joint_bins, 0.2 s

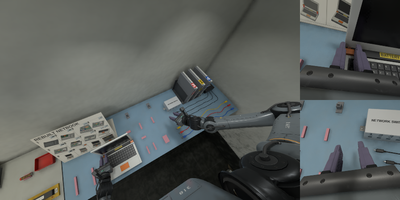R joints 21 77 -84 120 15 -29 -115, 362 -305 136, 64 21 -74, 31 -95 -1, 38. L joints -11 48 -66 97 54 -17 -136, 340 292 48, 87 1 -49, 1 -100 0, 23. Torso joints 587. Base. Camera 217 -29 901, 41 -21 -89, -45 -89 0

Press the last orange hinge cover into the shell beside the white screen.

128 128 128 128 128 128 128 102 129 127 128 125 127 129 129 0 128 128 128 128
